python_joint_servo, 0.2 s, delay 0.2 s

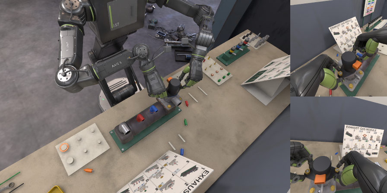R joints 72 32 -72 114 37 -88 107, 520 -42 213, 17 40 -90, 92 -40 0, 9, tips 15 30 124, 15 65 126, 7 43 71, -10 39 63, -21 39 58. L joints 71 41 -67 100 76 -58 40, 522 60 211, -18 -39 -90, -92 40 0, 9, tips 15 -29 124, 15 -64 125, 7 -42 71, -10 -40 63, -22 -40 56. Torso joints 444. Base. Camera 769 -378 821, -40 35 -85, 58 81 6
right.servo_j([1.250, 0.552, -1.262, 1.996, 0.650, -1.530, 1.869])
right.gripper.move(0.009)
right.move_thumb(0.015, 0.030, 0.124)
right.move_index(0.015, 0.065, 0.126)
right.move_middle(0.007, 0.043, 0.071)
right.move_ring(-0.010, 0.039, 0.063)
right.move_little(-0.021, 0.039, 0.058)
left.servo_j([1.239, 0.715, -1.177, 1.742, 1.330, -1.014, 0.696])
left.gripper.move(0.009)
left.move_thumb(0.015, -0.029, 0.124)
left.move_index(0.015, -0.064, 0.125)
left.move_middle(0.007, -0.042, 0.071)
left.move_ring(-0.010, -0.040, 0.063)
left.move_little(-0.022, -0.040, 0.056)
torso.move(0.444)
base.move(0.000, 0.000, 0.000)

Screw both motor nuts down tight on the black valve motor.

right.servo_j([1.283, 0.693, -1.251, 1.810, 1.162, -1.018, 1.002])
right.gripper.move(0.010)
right.move_thumb(0.015, 0.029, 0.125)
right.move_middle(0.006, 0.043, 0.074)
right.move_ring(-0.010, 0.040, 0.065)
right.move_little(-0.022, 0.039, 0.059)
left.servo_j([1.211, 0.643, -1.205, 2.003, 0.716, -1.387, 1.670])
left.move_thumb(0.015, -0.029, 0.125)
left.move_index(0.015, -0.065, 0.126)
left.move_middle(0.007, -0.043, 0.073)
left.move_ring(-0.010, -0.040, 0.065)
left.move_little(-0.022, -0.040, 0.058)
